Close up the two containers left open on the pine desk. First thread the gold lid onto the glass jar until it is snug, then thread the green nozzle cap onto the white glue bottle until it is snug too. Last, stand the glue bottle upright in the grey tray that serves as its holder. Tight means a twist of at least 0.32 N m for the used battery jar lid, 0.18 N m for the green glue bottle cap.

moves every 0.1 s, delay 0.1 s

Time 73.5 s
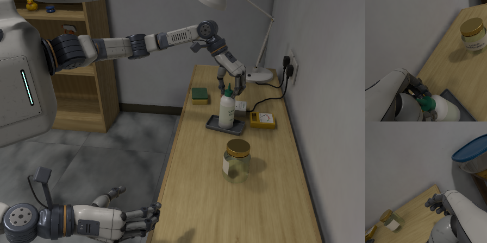C533 R475626368554529579582500443082t515498624i521596626m504595625r487596622l473593608e364595349 L538623487501600500419500559024t516476625i520436626m503438626r488444622l472441609e458594518

Li501489500m501486500l500488501
Lt499502500i501495499r500491499l501491500
Li501500500m500497500
Lt500496501
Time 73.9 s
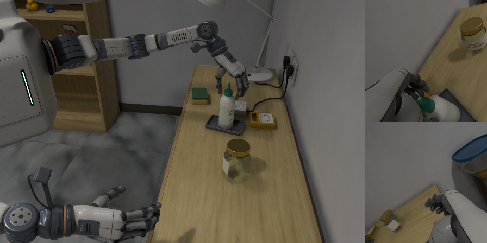C533 R475626368554529579582500443082t515498624i521596626m504595625r487596622l473593608e364595349 L538623487501600500419500559049t515487624i521422625m504423625r488423622l472422610e458594518

L500494500
L500484500
L498471499500500499500
L495460498500500498500
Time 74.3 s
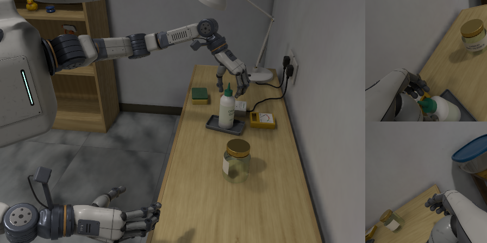C533 R475626368554529579582500443082t515498624i521596626m504595625r487596622l473593608e364595349 L538620487501600500419500559046t515484625i521423625m504423625r488422621l473420610e459593518

L486461497501500493500
L474470496502500487500e482518510
L468479496503500484500e475525512
L469484495502500484500e474523510
